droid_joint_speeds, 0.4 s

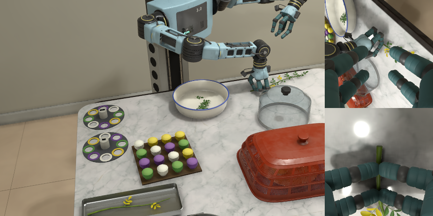R joints 83 -2 -95 62 86 -82 -94, 495 65 754, 0 0 -100, -93 36 0, 0, tips 19 -6 109, 19 7 108, -19 6 109, -19 -6 109. L joints 54 76 -37 102 126 -89 -61, 432 263 965, 0 -71 -71, 0 71 -71, 25, tips 18 21 131, 19 -21 131, -19 -21 131, -19 21 131. Torso joints 567. Base. Camera 1521 -1193 1786, -68 47 -57, 61 79 -9

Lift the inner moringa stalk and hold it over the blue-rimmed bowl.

[0.17, 0.12, 0.15, 0.24, 0.08, -0.19, 0.19, 1.00, 0.000, 0.003, -0.004, 0.000, -0.007, -0.007, 0.000, -0.004, -0.007, 0.000, 0.007, -0.007, 0.09, -0.27, -0.02, -0.02, -0.16, 0.19, 0.20, 0.87, 0.000, -0.010, -0.003, 0.000, 0.020, -0.007, 0.000, 0.020, -0.007, 0.000, -0.020, -0.007, 0.000, 0.000, 0.000, 0.000]
